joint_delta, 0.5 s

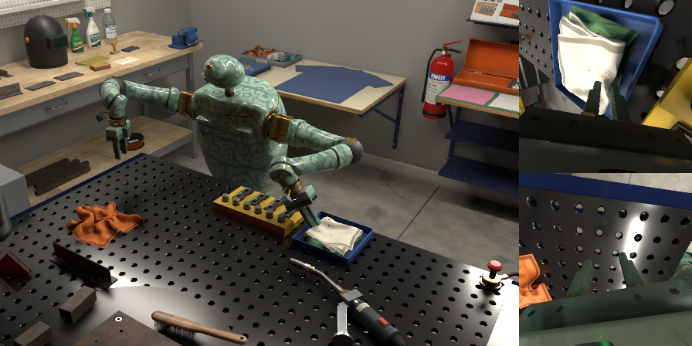R joints 130 50 -98 105 -113 119 -95, 518 -246 116, 0 0 -100, -94 -33 0, 44. L joints 128 85 -110 115 121 -146 84, 423 553 44, -9 58 -81, 0 -81 -58, 16. Torso joints 174. Base. Camera 1786 1235 1026, -74 -49 -47, -56 83 1

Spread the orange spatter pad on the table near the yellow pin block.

L549499546484615471491508 B500500500
